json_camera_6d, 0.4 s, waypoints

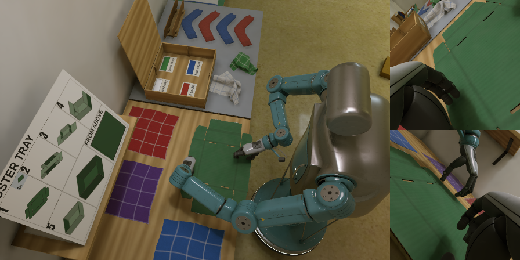R 217 134 1363, -37 52 77, -92 -10 -37, 26, tips 17 19 106, 17 75 107, 6 44 75. L -21 192 1321, 1 51 86, -18 85 -50, 58, tips 15 -10 125, 21 -83 126, 4 -83 126. Base. Camera 1256, 0 -52 -85
{"right": {"position": [0.217, 0.134, 1.363], "rotation": [0.122, 0.847, -0.517, -0.922, -0.096, -0.374], "gripper": 0.026, "thumb": [0.017, 0.019, 0.106], "index": [0.017, 0.075, 0.107], "middle": [0.006, 0.044, 0.075]}, "left": {"position": [-0.021, 0.192, 1.321], "rotation": [0.984, 0.147, -0.097, -0.176, 0.846, -0.503], "gripper": 0.058, "thumb": [0.015, -0.010, 0.125], "index": [0.021, -0.083, 0.126], "middle": [0.004, -0.083, 0.126]}, "base": [0.000, 0.000, 0.000]}

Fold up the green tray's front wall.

{"right": {"position": [0.217, 0.134, 1.363], "rotation": [0.122, 0.847, -0.518, -0.922, -0.096, -0.374], "gripper": 0.026, "thumb": [0.017, 0.019, 0.106], "index": [0.016, 0.074, 0.108], "middle": [0.006, 0.044, 0.075]}, "left": {"position": [-0.046, 0.186, 1.325], "rotation": [0.985, 0.148, -0.094, -0.175, 0.845, -0.505], "gripper": 0.058, "thumb": [0.015, -0.010, 0.125], "index": [0.021, -0.083, 0.126], "middle": [0.004, -0.083, 0.126]}, "base": [-0.024, 0.000, 0.002]}
